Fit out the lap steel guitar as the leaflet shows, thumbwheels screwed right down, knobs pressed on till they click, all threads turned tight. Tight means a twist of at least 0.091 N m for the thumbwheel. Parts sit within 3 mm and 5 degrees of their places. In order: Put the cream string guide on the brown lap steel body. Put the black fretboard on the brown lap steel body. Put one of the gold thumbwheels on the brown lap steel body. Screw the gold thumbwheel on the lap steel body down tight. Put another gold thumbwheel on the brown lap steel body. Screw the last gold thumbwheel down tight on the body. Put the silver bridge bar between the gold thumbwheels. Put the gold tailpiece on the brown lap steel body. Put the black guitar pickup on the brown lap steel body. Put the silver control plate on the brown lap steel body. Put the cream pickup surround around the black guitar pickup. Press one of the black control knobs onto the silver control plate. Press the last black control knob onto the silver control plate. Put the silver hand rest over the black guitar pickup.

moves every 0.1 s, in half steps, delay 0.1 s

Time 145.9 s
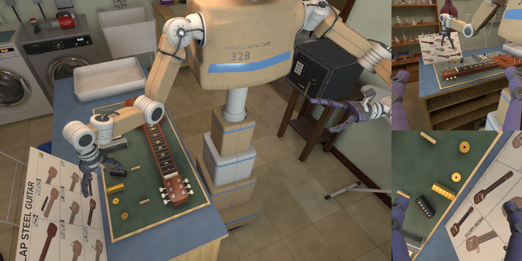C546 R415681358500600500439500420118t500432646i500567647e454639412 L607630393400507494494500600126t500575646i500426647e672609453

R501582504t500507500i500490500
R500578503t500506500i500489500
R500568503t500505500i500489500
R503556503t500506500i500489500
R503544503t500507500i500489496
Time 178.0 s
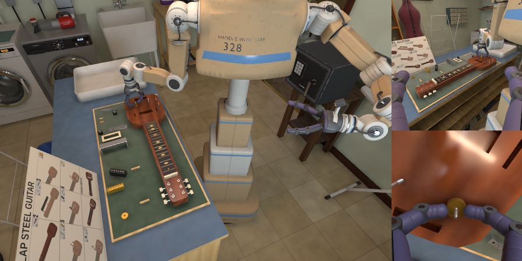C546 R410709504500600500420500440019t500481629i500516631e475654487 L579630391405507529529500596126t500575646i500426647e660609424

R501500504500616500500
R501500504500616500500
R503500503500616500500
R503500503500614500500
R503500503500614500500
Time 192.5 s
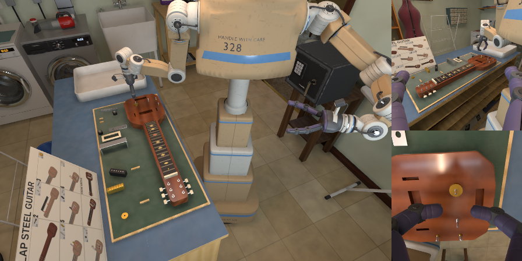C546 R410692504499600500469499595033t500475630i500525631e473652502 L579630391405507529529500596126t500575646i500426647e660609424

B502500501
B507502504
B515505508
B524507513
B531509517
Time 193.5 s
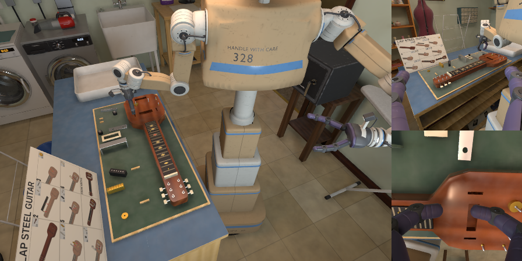C546 R416692465499600500460500592033t500475630i500525631e480652465 L596630369402507519520499598126t500575646i500426647e675608408

B541512522
B537511520
B532510517
B525508514
B516505509
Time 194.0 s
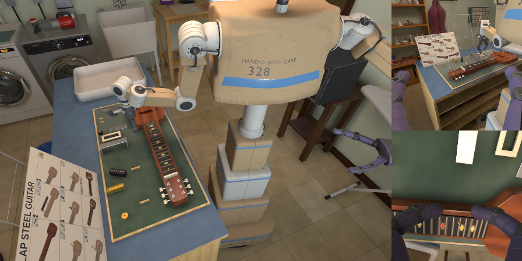C546 R424692435499600500453499588033t500475630i500525631e487652442 L610630352401507512512499599126t500575646i500426647e685609399

hold
hold
hold
hold
hold
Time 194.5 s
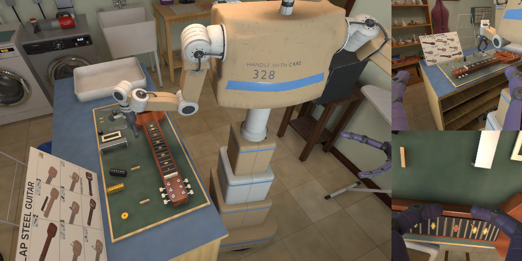C546 R425692431499600500452500588033t500475630i500525631e488652440 L612630351401507511511500599126t500575646i500426647e686609398

hold
hold
hold
R501498480500484500500t500499500i500501500
R500498456500468500500
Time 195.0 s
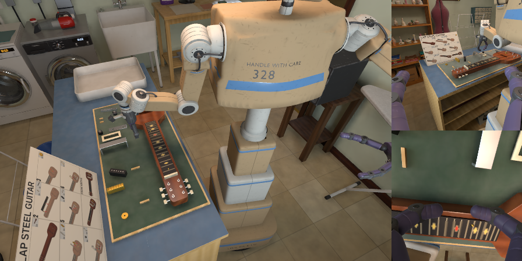C546 R425692431499600500452500587033t500475630i500525631e488652440 L612630351401507511511500599126t500575646i500426647e686609398

R500500448500462500500t500499500
R502500455500464500500
R501498458499462499500
R501498460499462499500
R500498462499462499500
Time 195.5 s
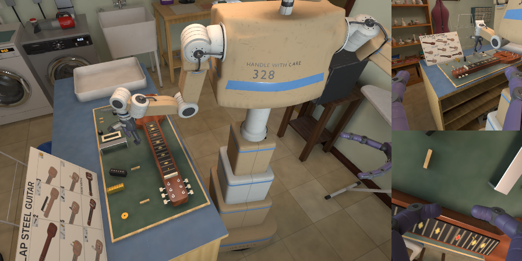C546 R425692417499600500425500566035t500474630i500526631e486653435 L612630351401507511511500599126t500575646i500426647e686609398

R501498463500462500500
R501498463500464500500
R501498466497464500500
R501500469497462500500
R501500469500462500500
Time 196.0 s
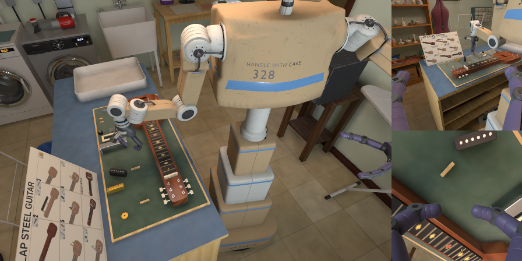C546 R426692407500600500407500536035t500474630i500526631e485653431 L612630350401507511511500599126t500575646i500426647e686609398

R500498467500464500500
R500498467500464500500
R501498469499462499500
R501498469499462499500
R501498472500464500500
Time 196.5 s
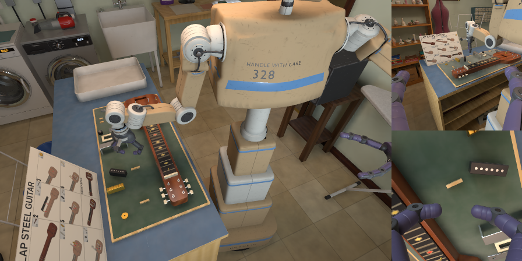C546 R426693398500600500400500501035t500474630i500526631e484653426 L612630351401507511511500599126t500575646i500426647e686609398

R501498472499462501500
R500498470499462501500
R501498469500462500500
R501498472500464500500
R501498472499464499500
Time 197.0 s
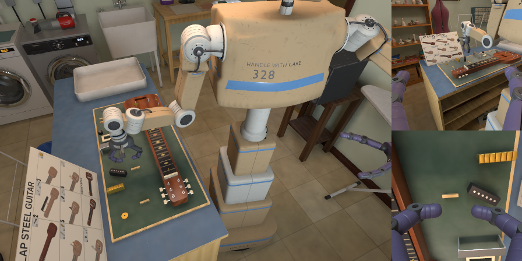C546 R426693390500600500406500467035t500474630i500526631e483653421 L612630350401507511511500599126t500575646i500426647e686609398

R501498472499464499500
R501498472500464500500
R501498472500464500500
R502498470500462500500
R502498470500462500500
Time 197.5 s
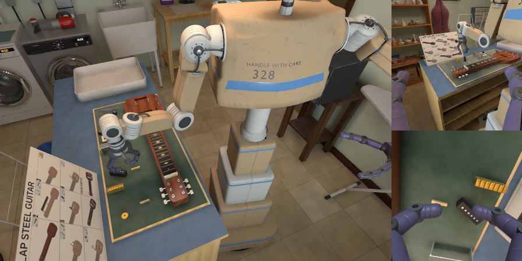C546 R426693381500600501423501437035t500474630i500526631e481652416 L612630350401507511511500599126t500575646i500426647e686609398

R501496469497462500500
R500496470497462500500
R500498470500462500500
R501498469500464500500
R501498469500464500500
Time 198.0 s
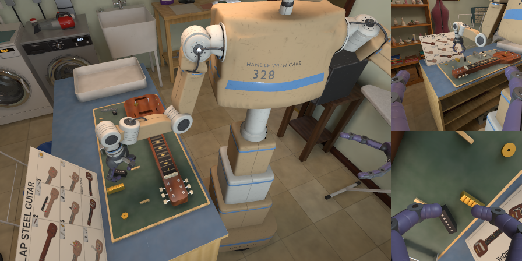C546 R427693373500600501449501414035t500474630i500526631e480651410 L612630350401507511511500599126t500575646i500426647e686609398

R501498469500462500500
R501498469499462499500
R501498466497464500500
R501496466499464501500
R503496465500462500500
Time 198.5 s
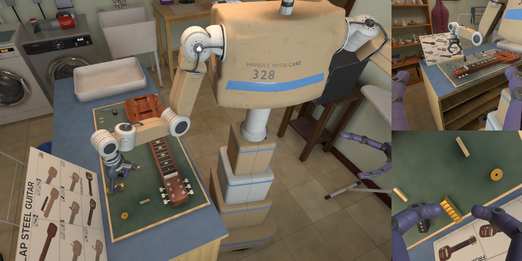C546 R427693363500600500482500402035t500474630i500526631e478649405 L612630350401507511511500599126t500575646i500426647e686609398

R501498463500462500500
R501498460499462501500
R501500460497464500500
R503504459499464499500
R501512458500462500500
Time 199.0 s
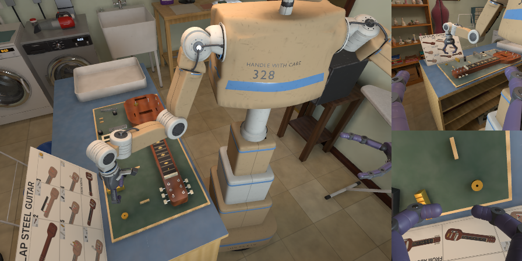C546 R427694352500600500516500401035t500474630i500526631e474645398 L612630350401507511511500599126t500575646i500426647e686609398

R501526460500466500500
R501540466497474500500
R502550479497484500500
R500550492
R501532501
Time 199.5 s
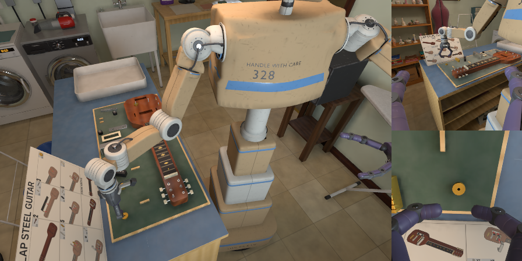C546 R427704343501600501539501408035t500474630i500526631e470642395 L612630350401507511511499599126t500575646i500426647e686609398

R501510504499502501500
hold
hold
hold
hold
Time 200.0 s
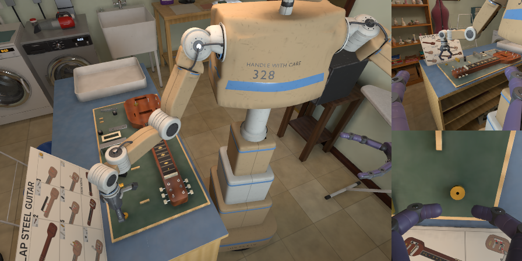C546 R427707343500600500539500408035t500474630i500526631e470642396 L612630350401507511511500599126t500575646i500426647e686609398

R501496501
R503494500
hold
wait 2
R503518503
R504538504
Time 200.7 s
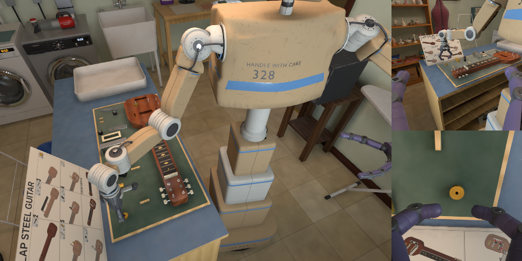C546 R428708343500600500539500408035t500474630i500526631e470642395 L612630350401507511511500599126t500575646i500426647e686609398

R501544504
R500540503
R501530501
R501520501
R501508501
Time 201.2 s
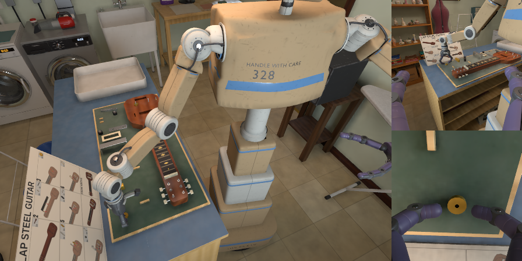C546 R428719343500600501539501408035t500474630i500526631e467640394 L612630350401507511511500599126t500575646i500426647e686609398

hold
hold
Rt500505500i500495499
hold
Rt500505500i500495500
Ri500495500
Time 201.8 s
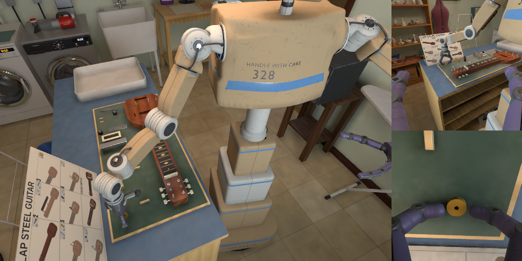C546 R428719343500600500539500408026t500479630i500521630e467640394 L612630350401507511511500599126t500575646i500426647e686609398

Ri500495500
Rt500502500i500495500
Rt500503500i500495500
Rt500504500i500495500
Rt500500499i500498499
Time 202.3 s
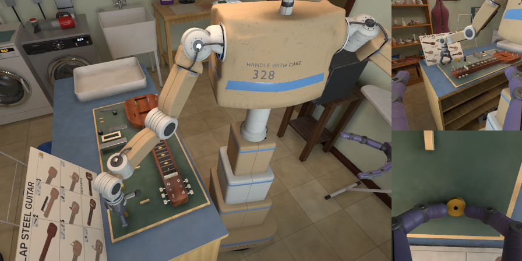C546 R428719343500600500539500408019t500481631i500516631e467640394 L612630350401507511511500599126t500575646i500426647e686609398

Rt500502498i500495497
Rt500504497i500492495
hold
Rt500506498i500491496
hold
hold
